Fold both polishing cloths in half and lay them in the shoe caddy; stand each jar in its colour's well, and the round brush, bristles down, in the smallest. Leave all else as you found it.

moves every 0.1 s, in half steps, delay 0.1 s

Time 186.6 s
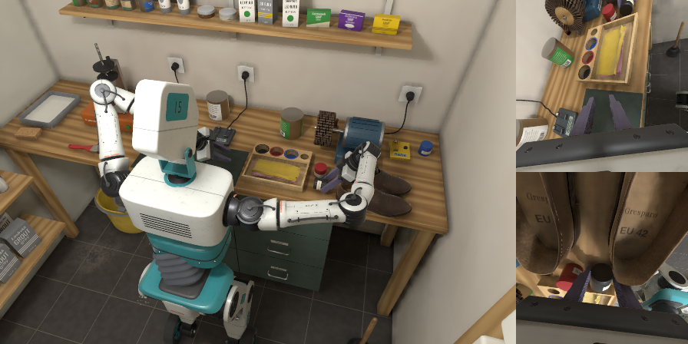C546 R563781502449585515472500404051e568720423 L463760528551576539507542410034e363672515

R489434506503492484500 L438492517
R481438514504490480500 L428490521e412516478
R474452521506488476500 L426492521e405532479
R465470531507486473500 L429492520e401558486
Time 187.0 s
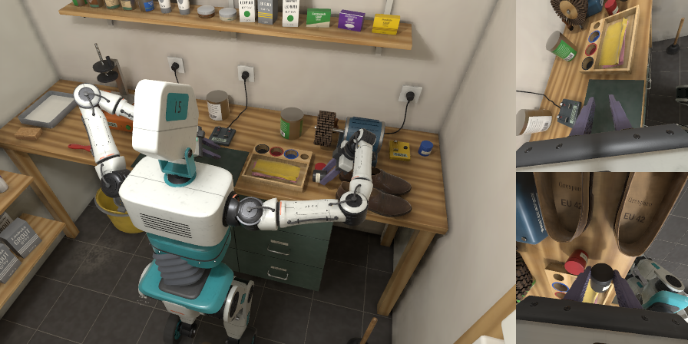C546 R561771503456589515477505403051e568718422 L452759531552576539507542409034e348675512

R458482538506486470500 L433492519e407572489
R454490541506484470500 L448494515e434554487
R456492542508484471500 L467498510
R456492542508484471500 L485498504
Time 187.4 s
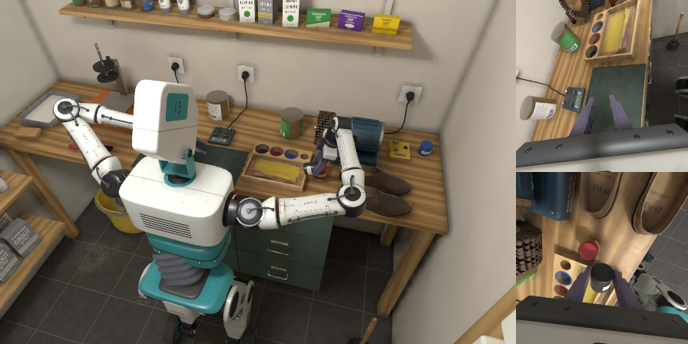C546 R553765510475596515489513401051e567713427 L437757535552576539507542409034e328688509

R453490543508484471500
R453490543507486468500
R453490543507486468500e482464553
R453492543508484471500e476462555
